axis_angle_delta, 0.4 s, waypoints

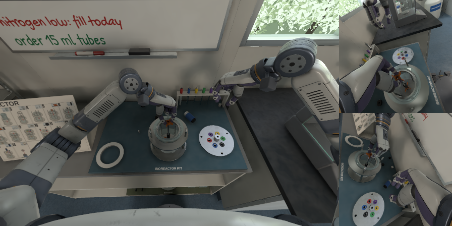R 477 -204 1094, 1 0 -100, 63 77 0, 25, tips 15 27 124, 24 67 125, 6 67 125, -10 40 66, -22 39 60. L 449 4 1003, -24 -10 -97, -35 94 -1, 6, tips 16 -31 124, 16 -59 126, 7 -45 64, -10 -42 57, -22 -42 52. Base. Head 0 50. Camera 127 0 1438, 64 0 -77, 0 -100 0

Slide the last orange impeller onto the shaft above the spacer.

right position: 0.0 0.0 0.0; thumb: 0.0 0.0 0.0; index: 0.0 0.0 0.0; middle: 0.0 0.1 0.0; ring: 0.0 0.0 0.0; little: 0.1 0.0 -0.1
left position: -0.2 0.0 -1.5; rotation: -0.92 -0.38 -0.02 1.2; gripper: 0.0; thumb: 0.1 -0.7 -0.2; index: 0.1 0.8 -0.2; middle: 0.0 0.0 0.0; ring: 0.0 0.0 0.0; little: 0.1 0.1 0.0
base: 0.0 0.0 0.0
